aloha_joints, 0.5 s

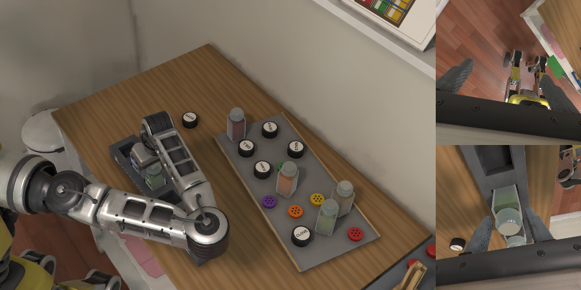R joints 114 93 -105 139 -83 80 -8, 303 -283 922, 17 22 -96, -81 59 0, 54. L joints -13 139 42 98 141 -99 37, 348 249 1169, 0 0 -100, 0 -100 0, 110. Torso joints 339. Base. Camera -479 -719 1973, 64 21 -74, 31 -95 0
[-0.220, 2.421, 0.735, 1.718, 2.456, -1.730, 0.649, 1.00, 1.983, 1.626, -1.841, 2.420, -1.444, 1.403, -0.141, 0.49, 0.339, 0.000, 0.000, 0.000]

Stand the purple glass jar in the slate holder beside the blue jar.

[-0.224, 2.415, 0.738, 1.726, 2.451, -1.726, 0.654, 1.00, 2.245, 1.714, -1.803, 2.182, -1.325, 1.687, -0.186, 0.49, 0.341, 0.000, 0.000, 0.000]
